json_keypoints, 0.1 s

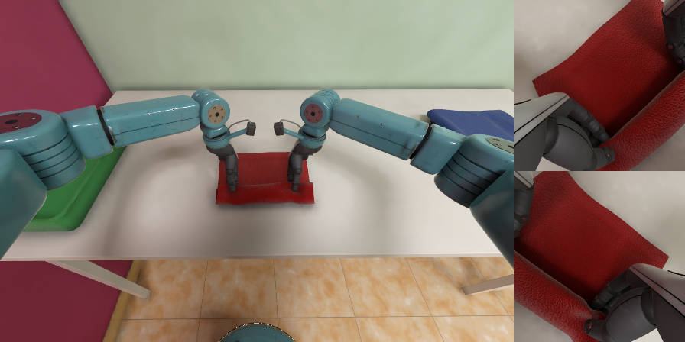R 504 -104 832, -67 9 -74, 74 0 -67, 6, tips 16 37 123, 21 59 124, 4 58 124. L 501 67 832, -67 -9 -73, -74 0 68, 4, tips 16 -38 124, 21 -56 124, 4 -57 124. Base. Head 0 50. Camera 171 0 1293, 64 0 -77, 0 -100 0
{"right": {"points": [583.8, -114.7, 920.3, 493.8, -104.2, 840.5, 513.3, -104.1, 822.8], "thumb": [16.0, 37.3, 123.2], "index": [20.8, 58.9, 124.4], "middle": [4.2, 58.3, 124.1]}, "left": {"points": [582.0, 77.5, 920.4, 492.4, 66.7, 840.4, 510.2, 66.6, 824.1], "thumb": [16.1, -37.6, 123.8], "index": [20.5, -56.0, 124.1], "middle": [4.3, -57.3, 124.4]}, "base": [0.0, 0.0, 0.000], "head": [-0.002, 0.872]}

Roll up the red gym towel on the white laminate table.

{"right": {"points": [583.4, -114.7, 921.5, 497.2, -104.2, 838.0, 512.3, -104.1, 824.9], "thumb": [16.6, 48.8, 118.9], "index": [20.1, 51.4, 121.8], "middle": [4.3, 56.1, 123.5]}, "left": {"points": [581.7, 77.6, 921.6, 495.0, 66.7, 838.7, 510.0, 66.6, 825.5], "thumb": [16.9, -51.5, 118.7], "index": [20.7, -49.1, 121.5], "middle": [4.4, -54.3, 123.3]}, "base": [0.1, 0.0, 0.000]}
